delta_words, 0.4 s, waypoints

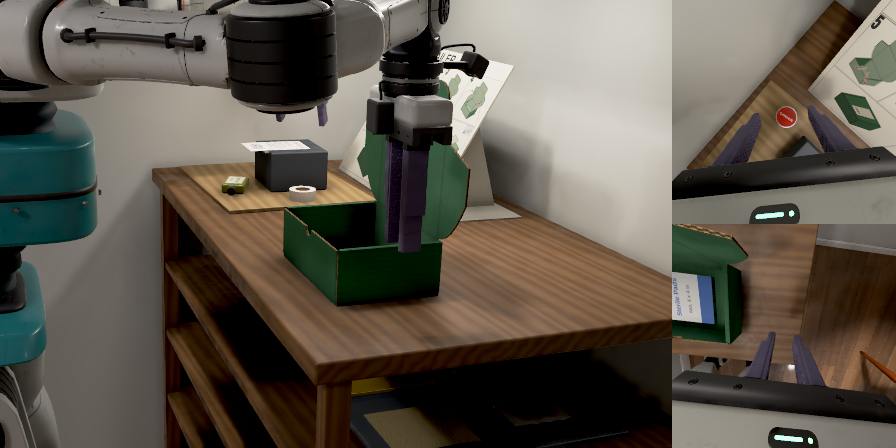R 87 307 1033, 1 100 0, 33 0 -95, 30. L -59 312 1875, 12 93 36, 94 1 -33, 80. Base. Camera 430, 1 27 96, 100 -3 0

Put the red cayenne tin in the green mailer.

R tipaway 0 L down 89 tipaway 0
